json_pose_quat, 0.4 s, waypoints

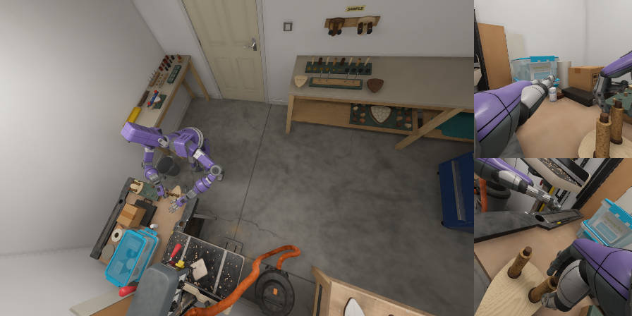R 474 -15 98, 0 0 -100, 93 37 0, 30, tips 15 24 125, 24 69 125, 6 70 126, -10 40 66. L 515 130 99, 11 -64 -76, -88 29 -37, 30, tips 56 -104 74, 27 -144 97, 4 -153 102, -18 -145 97. Base. Camera 472 1034 1553, -31 -30 -90, -29 93 -21
{"right": {"position": [0.474, -0.015, 0.098], "rotation": [0.001, -0.560, -0.829, -0.001], "gripper": 0.030, "thumb": [0.015, 0.024, 0.125], "index": [0.024, 0.069, 0.125], "middle": [0.006, 0.070, 0.126], "ring": [-0.010, 0.040, 0.066]}, "left": {"position": [0.515, 0.130, 0.099], "rotation": [0.138, 0.504, -0.790, 0.320], "gripper": 0.030, "thumb": [0.056, -0.104, 0.074], "index": [0.027, -0.144, 0.097], "middle": [0.004, -0.153, 0.102], "ring": [-0.018, -0.145, 0.097]}, "base": [0.000, 0.000, 0.000]}

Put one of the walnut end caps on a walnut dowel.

{"right": {"position": [0.475, -0.054, 0.136], "rotation": [0.001, -0.559, -0.829, 0.000], "gripper": 0.041, "thumb": [0.015, 0.019, 0.125], "index": [0.024, 0.075, 0.125], "middle": [0.006, 0.075, 0.126]}, "left": {"index": [0.026, -0.143, 0.097]}}
